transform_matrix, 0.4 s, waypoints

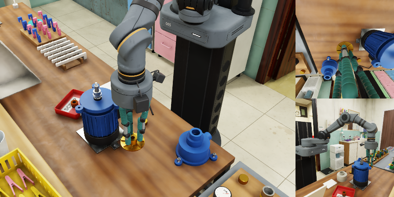R 627 225 105, 2 0 -100, 56 -83 1, 24. Base. Camera 1048 639 732, -58 -50 -64, -66 75 1
matrix: 0.829 0.559 0.015 0.627 0.559 -0.829 0.004 0.225 0.015 0.006 -1.000 0.105; gripper: 0.024
base: 0.000 0.000 0.000

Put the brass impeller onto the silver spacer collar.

matrix: 0.829 0.559 0.009 0.620 0.559 -0.829 0.001 0.132 0.009 0.004 -1.000 0.237; gripper: 0.018
